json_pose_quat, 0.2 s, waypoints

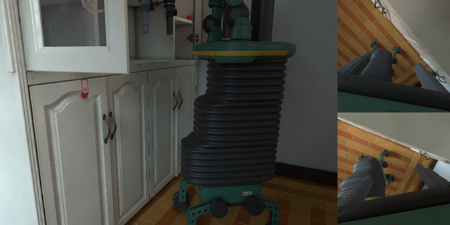R 291 -344 1139, 0 0 -100, 0 -100 0, 110. L 444 -78 1131, 0 0 -100, 0 -100 0, 110. Base. Camera 478 1341 1031, -10 -97 -23, -99 11 0
{"right": {"position": [0.291, -0.344, 1.139], "rotation": [0.000, -1.000, 0.000, 0.002], "gripper": 0.110}, "left": {"position": [0.444, -0.078, 1.131], "rotation": [0.000, 1.000, 0.000, -0.002], "gripper": 0.110}, "base": [0.000, 0.000, 0.000]}

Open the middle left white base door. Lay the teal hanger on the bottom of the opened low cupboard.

{"right": {"position": [0.290, -0.345, 1.139], "rotation": [0.001, -1.000, 0.000, 0.001]}, "left": {"position": [0.443, -0.080, 1.131], "rotation": [0.000, 1.000, 0.000, 0.000]}, "base": [-0.052, -0.009, -0.085]}
